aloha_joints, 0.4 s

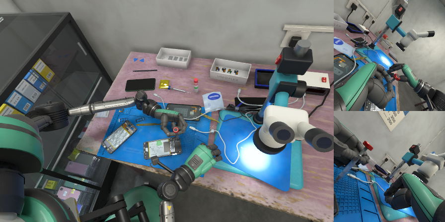R joints 28 13 -63 97 -42 -54 68, 514 85 49, 61 10 -79, 76 24 61, 0, tips 14 39 124, 22 48 125, 4 50 125, -12 51 122, -28 53 109. L joints 7 49 -19 89 139 -54 -18, 437 181 83, -23 -96 -16, -97 24 1, 0, tips 19 -37 106, 19 -54 107, 6 -46 62, -10 -43 56, -22 -42 51. Torso joints 246. Camera 362 -77 694, 13 52 -84, 88 -45 -15
[0.118, 0.853, -0.326, 1.545, 2.430, -0.947, -0.321, 0.00, 0.019, -0.037, 0.106, 0.019, -0.054, 0.107, 0.006, -0.046, 0.062, -0.010, -0.043, 0.056, -0.022, -0.042, 0.051, 0.497, 0.234, -1.108, 1.697, -0.730, -0.937, 1.183, 0.00, 0.014, 0.039, 0.124, 0.022, 0.048, 0.125, 0.004, 0.050, 0.125, -0.012, 0.051, 0.122, -0.028, 0.053, 0.109, 0.246]

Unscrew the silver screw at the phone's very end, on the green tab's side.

[-0.118, 0.810, -0.174, 1.727, 2.432, -0.668, -0.337, 0.01, 0.019, -0.052, 0.097, 0.022, -0.039, 0.097, 0.006, -0.045, 0.063, -0.011, -0.043, 0.056, -0.022, -0.042, 0.051, 0.499, 0.233, -1.108, 1.699, -0.727, -0.939, 1.180, 0.00, 0.015, 0.042, 0.123, 0.022, 0.051, 0.125, 0.004, 0.050, 0.125, -0.012, 0.051, 0.122, -0.028, 0.053, 0.109, 0.245]
